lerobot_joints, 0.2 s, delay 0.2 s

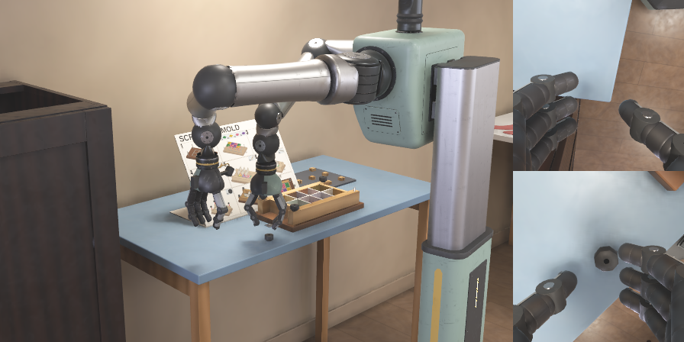R joints 91 -16 -121 83 -59 5 -22, 412 131 900, 0 0 -100, -85 -52 0, 37, tips 0 -28 145, 23 26 147, 0 26 147, -23 26 147. L joints 98 68 -115 116 -72 -5 130, 424 366 969, 0 0 -100, -99 11 0, 36, tips 0 27 145, 23 -26 147, 0 -26 147, -23 -26 147. Torso joints 846. Base. Camera -780 1721 1638, 59 -76 -28, -79 -61 -1
{"right_j1.pos": 91.4, "right_j2.pos": -15.7, "right_j3.pos": -120.9, "right_j4.pos": 82.9, "right_j5.pos": -59.2, "right_j6.pos": 4.6, "right_j7.pos": -21.9, "right_grip.pos": 29, "right_thumb_x.pos": 0.0, "right_thumb_y.pos": -28.2, "right_thumb_z.pos": 144.7, "right_index_x.pos": 23.0, "right_index_y.pos": 25.7, "right_index_z.pos": 146.7, "right_middle_x.pos": 0.0, "right_middle_y.pos": 26.3, "right_middle_z.pos": 146.8, "right_ring_x.pos": -23.0, "right_ring_y.pos": 25.7, "right_ring_z.pos": 146.5, "left_j1.pos": 97.7, "left_j2.pos": 68.1, "left_j3.pos": -115.3, "left_j4.pos": 116.3, "left_j5.pos": -72.4, "left_j6.pos": -5.3, "left_j7.pos": 130.4, "left_grip.pos": 29, "left_thumb_x.pos": 0.0, "left_thumb_y.pos": 27.4, "left_thumb_z.pos": 145.0, "left_index_x.pos": 23.0, "left_index_y.pos": -26.1, "left_index_z.pos": 146.9, "left_middle_x.pos": 0.0, "left_middle_y.pos": -26.3, "left_middle_z.pos": 146.9, "left_ring_x.pos": -23.0, "left_ring_y.pos": -26.2, "left_ring_z.pos": 146.8, "t1.pos": 846.2, "forward.pos": 0.0, "left.pos": 0.0, "turn_left.pos": 0.0}

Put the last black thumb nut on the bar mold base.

{"right_j1.pos": 84.2, "right_j2.pos": -14.2, "right_j3.pos": -119.3, "right_j4.pos": 80.0, "right_j5.pos": -61.4, "right_j6.pos": -1.0, "right_j7.pos": -29.1, "right_grip.pos": 29, "right_thumb_x.pos": 0.0, "right_thumb_y.pos": -28.7, "right_thumb_z.pos": 144.9, "right_index_x.pos": 23.0, "right_index_y.pos": 25.3, "right_index_z.pos": 146.8, "right_middle_x.pos": 0.0, "right_middle_y.pos": 26.6, "right_middle_z.pos": 146.9, "right_ring_x.pos": -23.0, "right_ring_y.pos": 25.5, "right_ring_z.pos": 146.6, "left_j1.pos": 97.7, "left_j2.pos": 68.1, "left_j3.pos": -115.3, "left_j4.pos": 116.3, "left_j5.pos": -72.4, "left_j6.pos": -5.2, "left_j7.pos": 130.4, "left_grip.pos": 29, "left_thumb_x.pos": 0.0, "left_thumb_y.pos": 27.6, "left_thumb_z.pos": 144.9, "left_index_x.pos": 23.0, "left_index_y.pos": -26.0, "left_index_z.pos": 147.0, "left_middle_x.pos": 0.0, "left_middle_y.pos": -27.1, "left_middle_z.pos": 146.8, "left_ring_x.pos": -23.0, "left_ring_y.pos": -25.9, "left_ring_z.pos": 147.0, "t1.pos": 846.0, "forward.pos": 0.0, "left.pos": 0.0, "turn_left.pos": 0.0}
